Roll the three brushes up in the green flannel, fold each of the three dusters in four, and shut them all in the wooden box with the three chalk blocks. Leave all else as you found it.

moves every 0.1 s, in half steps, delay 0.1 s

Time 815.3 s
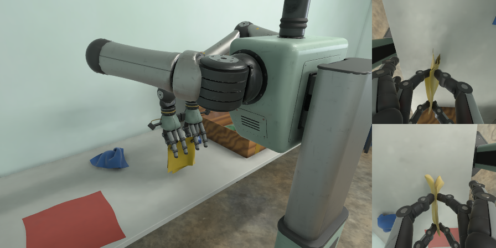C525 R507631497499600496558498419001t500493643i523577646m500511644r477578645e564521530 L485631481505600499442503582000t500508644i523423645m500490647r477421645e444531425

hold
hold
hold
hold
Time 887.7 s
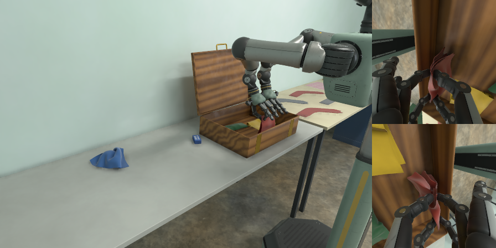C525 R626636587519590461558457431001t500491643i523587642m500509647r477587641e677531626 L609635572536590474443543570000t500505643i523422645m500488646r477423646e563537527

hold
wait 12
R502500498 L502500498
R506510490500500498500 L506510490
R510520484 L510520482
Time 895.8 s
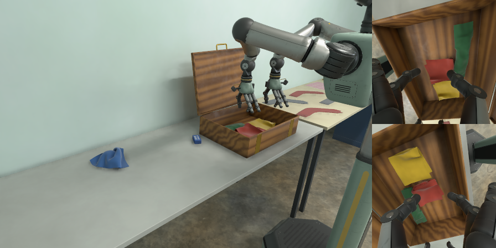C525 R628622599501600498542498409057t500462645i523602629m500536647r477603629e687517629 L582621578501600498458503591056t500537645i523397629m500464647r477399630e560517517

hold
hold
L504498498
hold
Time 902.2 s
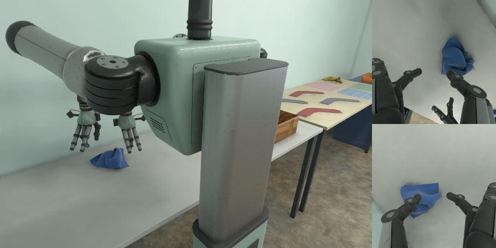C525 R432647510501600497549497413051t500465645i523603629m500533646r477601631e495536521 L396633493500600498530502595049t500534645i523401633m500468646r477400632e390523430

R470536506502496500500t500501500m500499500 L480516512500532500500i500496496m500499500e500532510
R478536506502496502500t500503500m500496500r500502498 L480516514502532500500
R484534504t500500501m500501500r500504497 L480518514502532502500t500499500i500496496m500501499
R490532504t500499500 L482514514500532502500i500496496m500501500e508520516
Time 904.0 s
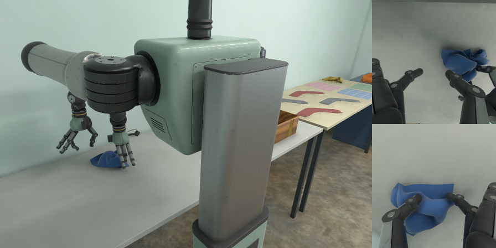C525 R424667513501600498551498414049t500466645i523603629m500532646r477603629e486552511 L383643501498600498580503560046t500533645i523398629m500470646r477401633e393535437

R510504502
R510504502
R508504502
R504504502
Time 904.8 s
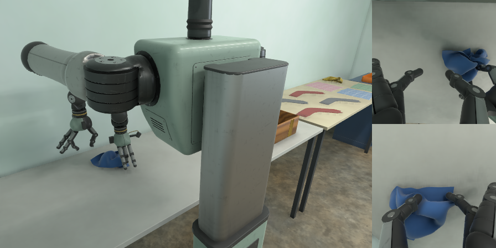C525 R426669513501600498551498414049t500466645i523603629m500532646r477603629e487554512 L383643501498600498580503560046t500533645i523398629m500470646r477401633e393535437

R502506500
R504504498
R504506498
hold
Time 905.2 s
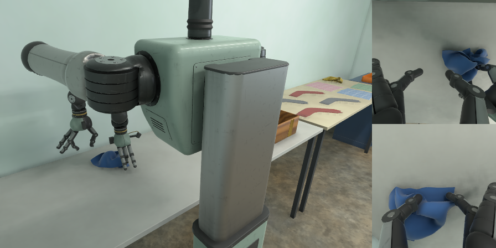C525 R425669513501600499551499414048t500467644i523603629m500532646r477603629e487554511 L383643501498600498580503560046t500533645i523398629m500470646r477401633e393535437

Rt500498501
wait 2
Rt500502501m500497500
R502504500t500504500m500495500
R500506504496500498500
R500506504t500504500m500495500
R502506502t500503501m500495500
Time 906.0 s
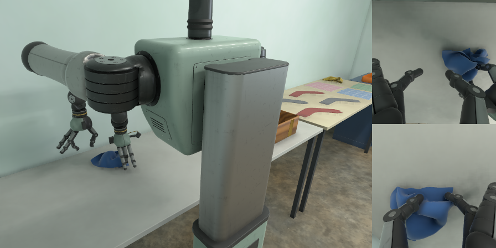C525 R425669514501600499551498414041t500470644i523603629m500529646r477603629e487555511 L383643501498600498580503560046t500533645i523398629m500470646r477401633e393535437

R502504500t500503501m500495500
R502506500496498498500t500503501m500495500
R502506502t500503501m500495500
R502506502496500498500t500503501m500495500
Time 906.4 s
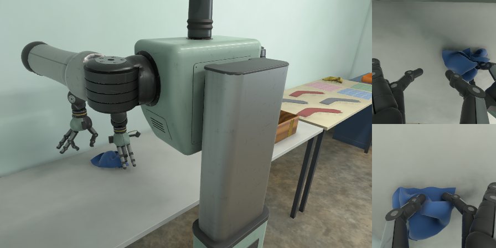C525 R424669515501600498551497414031t500475644i523603629m500524646r477603629e486555510 L383643501498600498580503560046t500533645i523398629m500470646r477401633e393535437

R502506502t500503501m500495500
R502506500t500503501m500495500
R502506500498500498500t500503501m500495500
R502506502t500503501m500495500
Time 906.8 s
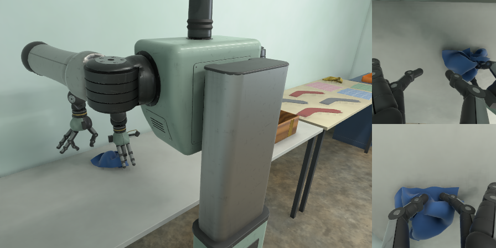C525 R423669517502600497551496414019t500481644i523603629m500518646r477603629e485556508 L383643501498600498580503560046t500533645i523398629m500470646r477401633e393535437

R502506502496498498500t500503501m500495500
R502506500t500503501m500495500
R502506500498500498500t500502501m500495500
R502506500t500502501m500495500
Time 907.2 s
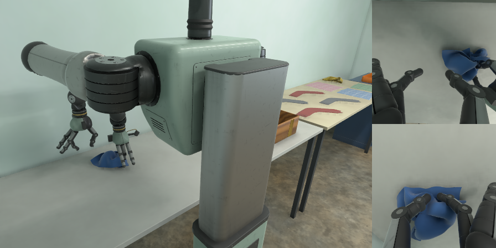C525 R423669518502600496551495414010t500485644i523603629m500513647r477603629e484557507 L383643501498600498580503560046t500533645i523398629m500470646r477401633e393535437

R502506500498500498500t500502501m500495500
R502506500t500502501m500494500
R504506498t500502501
R506506498498500500500t500502501m500494499
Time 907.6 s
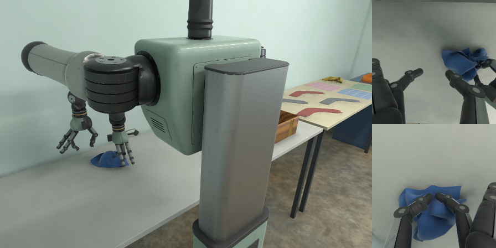C525 R422669519503600495551494414002t500489644i523603629m500509647r477603629e483558505 L383643501498600498580503560046t500533645i523398629m500470646r477401633e393535437

Rt500503501m500499499
Rt500503501
R506506496t500503501
Rt500502499m500491497r500499501
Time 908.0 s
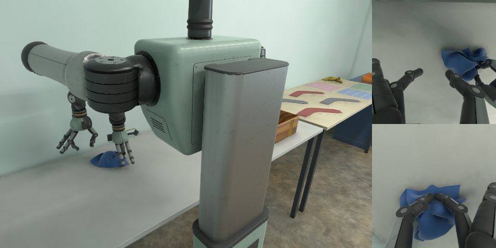C525 R422669519503600495551494414000t500493644i523603629m500508647r477603629e483558505 L383643501498600498580503560046t500533645i523398629m500470646r477401633e393535437

Rt500511494i500497503m500476488r500495504
Rt500519488i500494505m500465478r500494505
Rt500521487i500492506m500466476r500494505
Ri500493505r500494505
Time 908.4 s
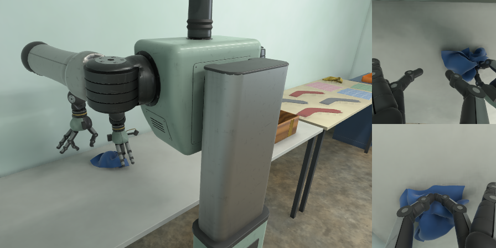C525 R422669519503600495551494414000t500494644i523600631m500504646r477599632e483558505 L383643501498600498580503560046t500533645i523398629m500470646r477401633e393535437

R504498498500500500500i500494505r500494505
R506494498t500517490i500498502m500470480r500496502
R508492494t500509496i500503498m500483491r500503498
R508488492t500497500i500506495m500501499r500508493
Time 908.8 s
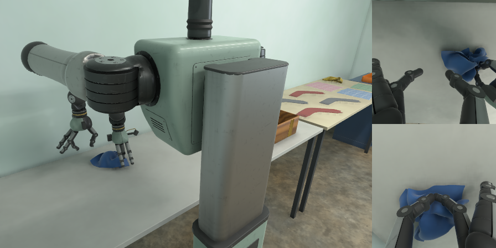C525 R422669519503600495551494414000t500494643i523594637m500504646r477593637e483557505 L383643501498600498580503560046t500533645i523398629m500470646r477401633e393535437

R508486494t500494502i500509493m500506501r500510492e506502504
R508486496502500500500t500495501i500508493e508504506
R510490494504500502500t500496501e504500510
R508492492t500496500m500504500
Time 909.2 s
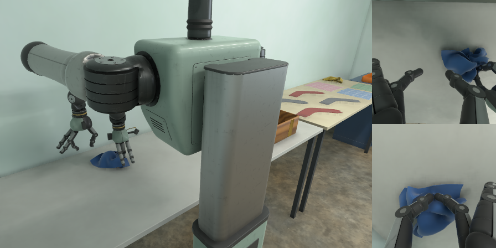C525 R423667518503600495551494414002t500490644i523600632m500509646r477600632e485556508 L383643501498600498580503560046t500533645i523398629m500470646r477401633e393535437

R508492492502500502500
R508496492502500502500t500497500m500503500
R508494492502500502500t500497500m500502500
R508494492504500502500t500496500m500504500r500502498
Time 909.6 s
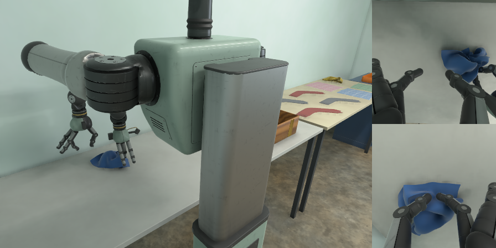C525 R424666516502600497551497414009t500486645i523602629m500512647r477601631e487554511 L383643501498600498580503560046t500533645i523398629m500470646r477401633e393535437

R508496492m500503500
R508496492502500502500t500497500m500503500
R508496492502500502500m500502500
R508496494502500502500t500497500m500504500
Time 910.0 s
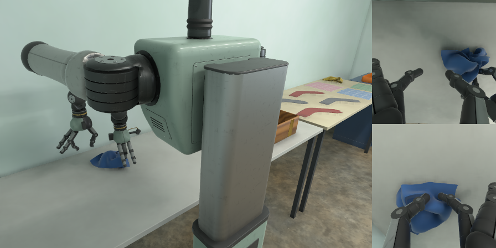C525 R425665515500600500551500414016t500482645i523602629m500516647r477601631e489553514 L383643501498600498580503560046t500533645i523398629m500470646r477401633e393535437

R508498494502500502500t500494500m500507500
R506502494502500502500t500491500m500509500
R504508496t500488500m500511500
R504508498t500488500m500511500
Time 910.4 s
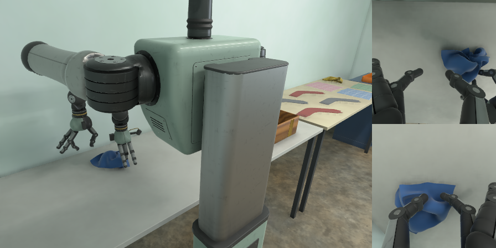C525 R426666514499600501551501414029t500476645i523602629m500523647r477601631e490553515 L383643501498600498580503560046t500533645i523398629m500470646r477401633e393535437

hold
hold
hold
hold
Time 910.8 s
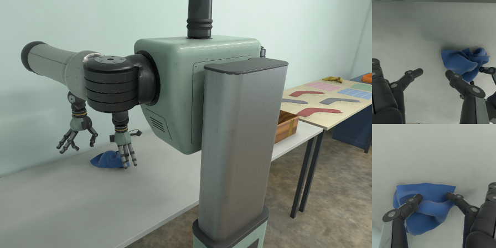C525 R426667513499600501551501414049t500466645i523602629m500532647r477601631e490554514 L383643501498600498580503560046t500533645i523398629m500470646r477401633e393535437

R504500498
R502504498
R502506500
R502506500
R504506500
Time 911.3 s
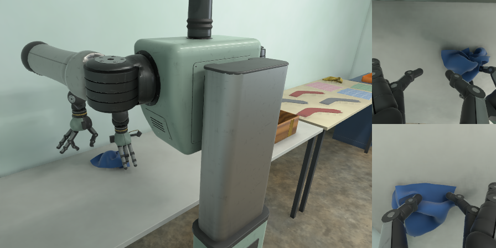C525 R426668514499600501551501414049t500466645i523602629m500533647r477601631e489555514 L383643501498600498580503560046t500533645i523398629m500470646r477401633e393535437

R504504498
R502504500
R502504500
R502506500
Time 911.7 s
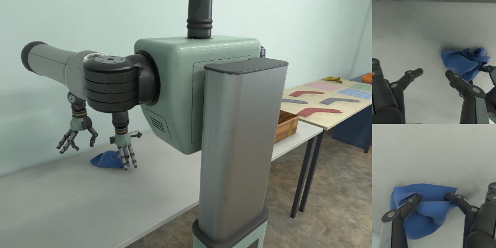C525 R426669513499600501551501414049t500466645i523602629m500533647r477601631e489555514 L383643501498600498580503560046t500533645i523398629m500470646r477401633e393535437

R504506500
hold
hold
Rm500500501
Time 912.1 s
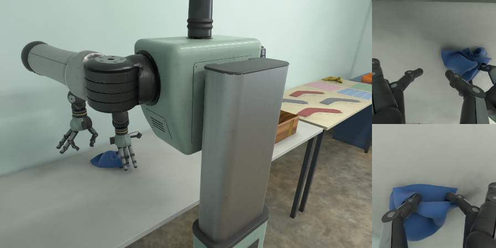C525 R426670513499600501551501414049t500466645i523602629m500533646r477601631e489556513 L383643501498600498580503560046t500533645i523398629m500470646r477401633e393535437

R504506500502500500500
hold
hold
R502506500t500502500m500499501r500502498
R502506502500500500500t500505500m500496501
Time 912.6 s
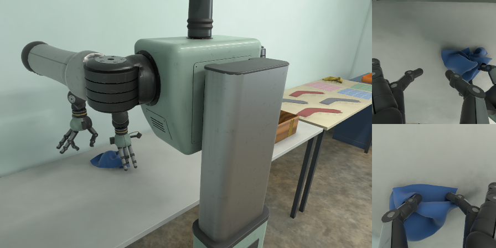C525 R426670513500600501551501414049t500466645i523602629m500533646r477601631e489556513 L383643501498600498580503560046t500533645i523398629m500470646r477401633e393535437

R500504504498500498500
R500506506t500505500
R500506506500500500500t500505500m500495500
R500506504t500504500m500495500
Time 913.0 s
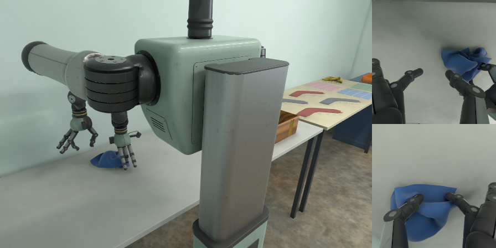C525 R425669514501600500551499414043t500470645i523602629m500531647r477600631e488556512 L383643501498600498580503560046t500533645i523398629m500470646r477401633e393535437

R500506504t500504500m500495500
R500506504500500500500t500504500m500495500
R500506506t500504500m500495500
R502506506t500504500
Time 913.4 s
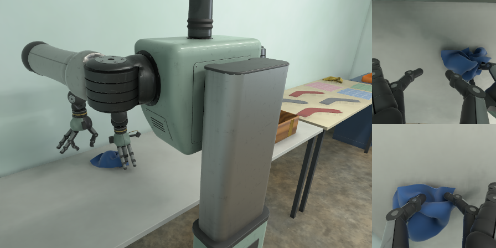C525 R425670516501600499551499414035t500475644i523602629m500528646r477600631e487557511 L383643501498600498580503560046t500533645i523398629m500470646r477401633e393535437

R502504504t500503501m500495500
R500506504498500500500t500503501
R500506506t500503501m500496501
R502506504t500503501m500496500
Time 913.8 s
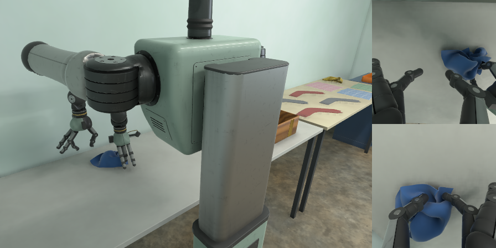C525 R424670517501600499551499414025t500481644i523602629m500524646r477600631e487557510 L383643501498600498580503560046t500533645i523398629m500470646r477401633e393535437

R502506504500500498500t500503501m500496500
R500506504t500503501m500495500
R502506504t500503501
R502504504t500503501m500496500
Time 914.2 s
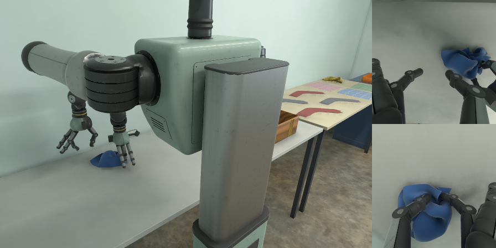C525 R423670518501600498551498414016t500487644i523602629m500520646r477600631e485558508 L383643501498600498580503560046t500533645i523398629m500470646r477401633e393535437

R502506504t500503501m500496500
R504506502498500500500t500503501m500496500
Rt500502501m500496500
Rt500503501m500496501
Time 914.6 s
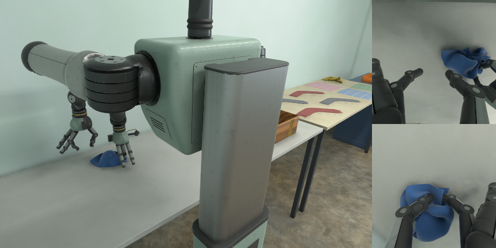C525 R422670519501600498551498414006t500492644i523602629m500516646r477600631e485558508 L383643501498600498580503560046t500533645i523398629m500470646r477401633e393535437

R506506496t500503501m500496500
Rt500503501m500495500
R506506496t500501500m500497499
Rt500510495i500497503m500482492r500500499
R506506496t500519489i500494505m500469483r500497502
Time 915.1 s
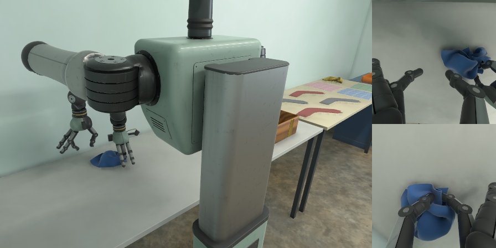C525 R422669519501600498551498414004t500494645i523602629m500515647r477600631e485558508 L383643501498600498580503560046t500533645i523398629m500470646r477401633e393535437

Rt500523486m500462478r500495504
Ri500494505m500463478r500495504
Ri500494505r500496503
Ri500493505r500497502
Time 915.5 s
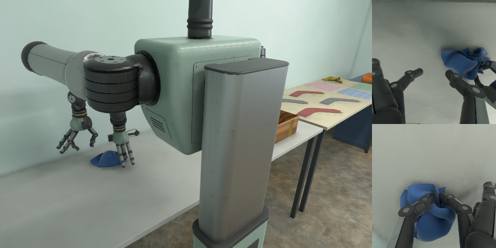C525 R423669519501600497551497414000t500496644i523597634m500514646r477593637e485558508 L383643501498600498580503560046t500533645i523398629m500470646r477401633e393535437

Ri500493505m500464479
R506502498r500499501 L504502504
R508494498i500495503 L508508512502500498500
R514488498 L512514520
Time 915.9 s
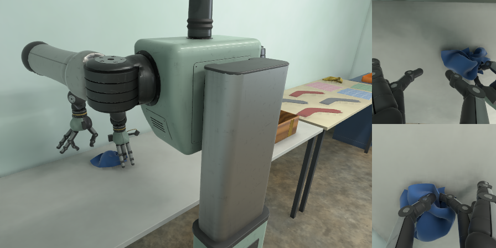C525 R423669519501600497551497414000t500496644i523590640m500513646r477588641e485558508 L383643501498600498580503560046t500533645i523398629m500469646r477401633e393535437

R520484500 L516516524502500498500
R524482498498500504500i500497502 L518516524
R528484496496500506500i500497501 L518518524
R532486498496500508500 L518522526502502500500
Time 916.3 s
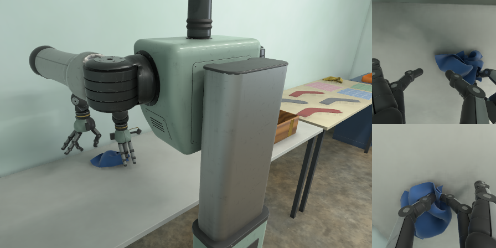C525 R426666519500600497551497414000t500496644i523585642m500513646r477589640e492554517 L386648507500600499580501560046t500533645i523398629m500469646r477401633e398540443

R534488498494500510500 L518524526
R536488497494500510500i500497501 L518526526
R536488497494500510500i500495502 L518524526
R530490496494500508500 L516520522
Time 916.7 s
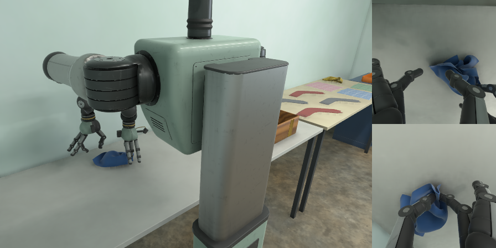C525 R433664518493600493551498414000t500496644i523581643m500513646r477589640e503551527 L390653513500600500581500559046t500533645i523398629m500469646r477401633e404546448

R518494498 L510510510
R506496498
L500498496
hold
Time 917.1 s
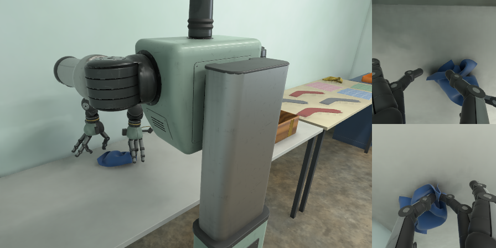C525 R436663518490599491551498414000t500496644i523578645m500513646r477589640e507551529 L391656515500600500581500559046t500533645i523398629m500469646r477401633e407548450

hold
hold
L502498496
L500498496
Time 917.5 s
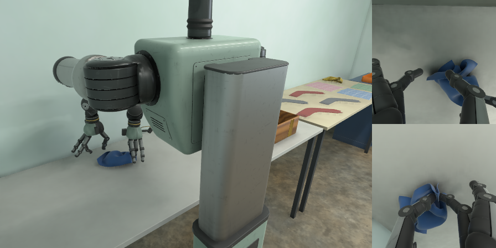C525 R436663518490599491551497414000t500496644i523578645m500513646r477589640e506551529 L391656516500600500581500559046t500533645i523398629m500469646r477401633e407548450

hold
hold
L502498496
hold
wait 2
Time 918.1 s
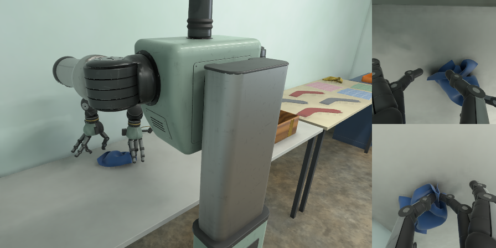C525 R436663518490599491551497414000t500496644i523578645m500513646r477589640e506551529 L391656515500600500581500559046t500533645i523398629m500469646r477401633e406548450

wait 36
L502496494500484500500
L502494492500470500500
L502494490500466500500
L502496490500466500500
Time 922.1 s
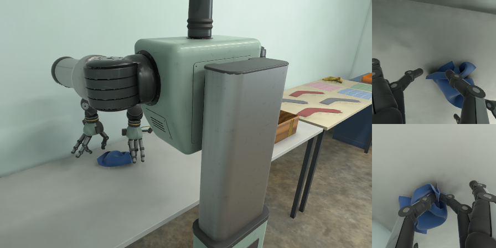C525 R436663518490599491551497414000t500496644i523578645m500513646r477589640e506551529 L391655515500600500571500570046t500533645i523398629m500469646r477401633e406548449

L502496490500466500500
L502494490498466500500
L502494490498466500500
L502494492500466500500
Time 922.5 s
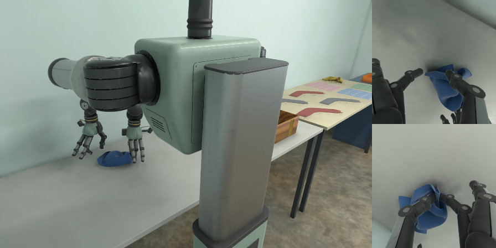C525 R436663518490599491551497414000t500496644i523578645m500513646r477589640e506551529 L391654513500600500551500586046t500533645i523398629m500469646r477401633e404548448

L502496490500466500500
L502494490500466500500
L502494492500466500500
L502494492500468500500
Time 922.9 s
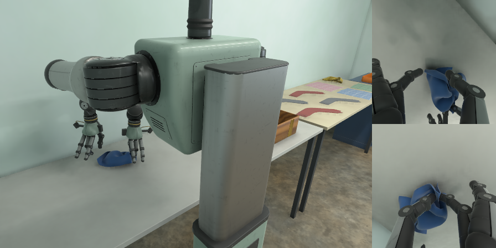C525 R436663518490599491551497414000t500496644i523578645m500513646r477589640e506551529 L391654512500600500527500596046t500533645i523398629m500469646r477401633e402549446

L504494490500468500500
L502494490500466502500
L502496490500466500500
L502496492500466500500
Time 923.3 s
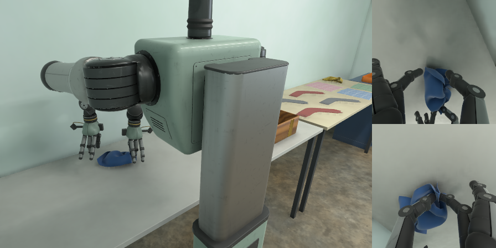C525 R436663518490599491551497414000t500496644i523578645m500513646r477589640e506551529 L391653510500600500502500600046t500533645i523398629m500469646r477401633e400550443

L502494492500466500500
L502494492500466500500
L502494490498466500500
L502494492500468500500
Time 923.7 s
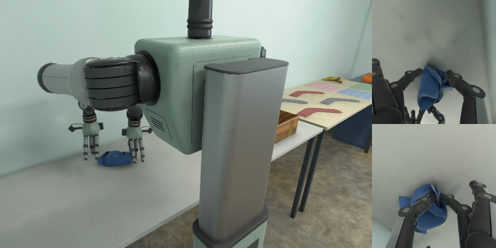C525 R436663518490599491551497414000t500496644i523578645m500513646r477589640e506551529 L391652509500600500477500597046t500533645i523398629m500469646r477401633e398551442

L502494492500466500500
L504494490500466500500
L502496490500466500500
L502496492500468500500
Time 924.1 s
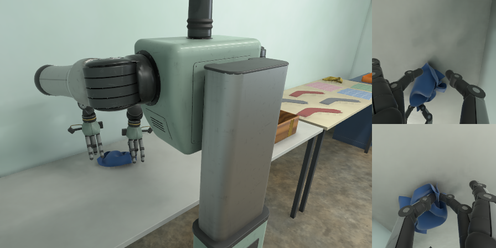C525 R436663518490599491551497414000t500496644i523578645m500513646r477589640e506551529 L391651508500600500453500588046t500533645i523398629m500469646r477401633e397552440

L502496494500480500500
hold
hold
hold
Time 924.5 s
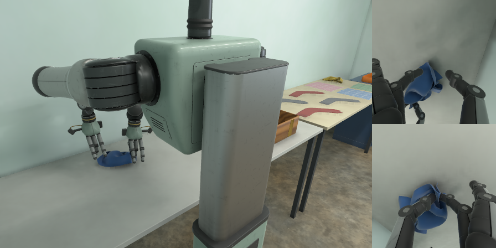C525 R436663518490599491551497414000t500496644i523578645m500513646r477589640e506551529 L391651507500600500442500582046t500533645i523398629m500469646r477401633e396553438

hold
hold
hold
hold
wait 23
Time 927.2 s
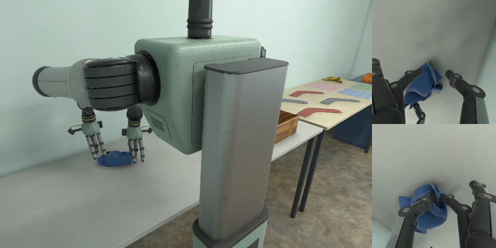C525 R436663518490599491551497414000t500496644i523578645m500513646r477589640e506551529 L391651507500600500443500582046t500533645i523398629m500469646r477401633e396553438

hold
hold
hold
hold
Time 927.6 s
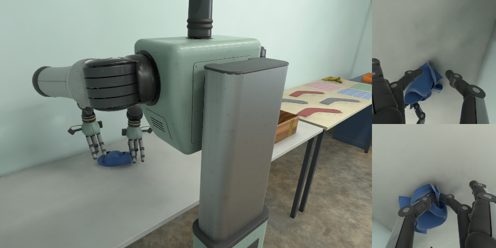C525 R436663518490599491551497414000t500496644i523578645m500513646r477589640e506551529 L391651507500600500443500582046t500533645i523398629m500469646r477401633e396553438

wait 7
L510508500500488500500t500499500
L516518500498476500500t500497500m500503500r500496497
L518522500498470502500t500490498i500503503m500514497r500498498
L516520502500470502500t500497500i500500499m500502500r500496497
